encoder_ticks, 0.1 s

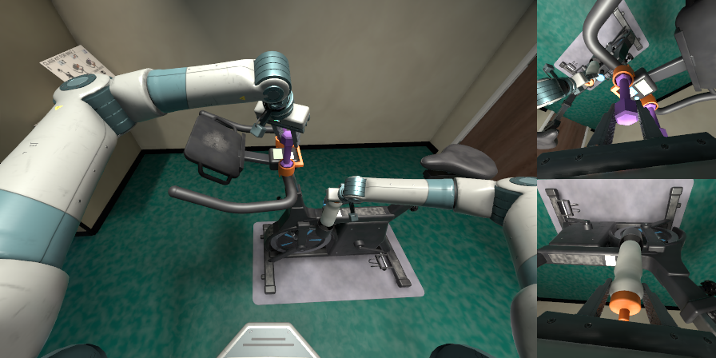R joints 70 47 -105 102 38 -58 82, 654 -296 796, 46 -5 -89, 9 100 -1, 63. L joints 94 16 -84 105 -110 82 -118, 643 -68 1137, 43 -23 -87, 47 88 -1, 40. Torso joints 781. Base. Head 0 47. Camera 136 -2 1506, 68 0 -73, 0 -100 0
2843,2584,857,3213,2481,1387,2979,63,3112,2231,1098,3241,792,2980,704,40,781,0,0,2048,2048,2582

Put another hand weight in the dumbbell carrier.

2845,2586,858,3216,2481,1384,2979,53,3109,2232,1096,3242,791,2976,698,66,781,0,0,2048,2047,2582
